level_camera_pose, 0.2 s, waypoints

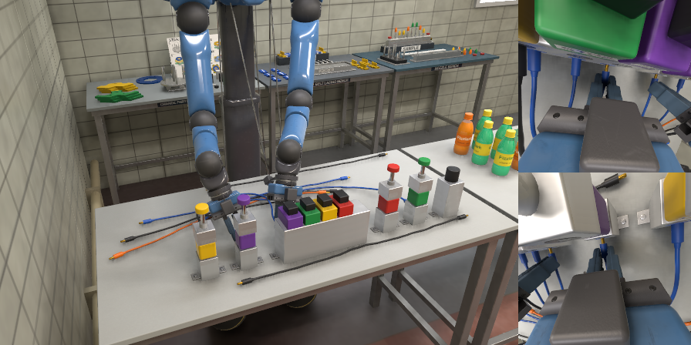R -76 711 960, 35 88 -32, -91 24 -34, 13. L 50 713 1009, -12 86 -49, -89 -31 -33, 12. Base. Camera 1629, -1 47 88, 100 2 0
R481678490535588468409524466013 L513678502488586451411469467012 B500500500

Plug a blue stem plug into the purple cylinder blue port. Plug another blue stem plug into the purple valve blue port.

R482678489535588468409524466000 L513678501488586451411469467000
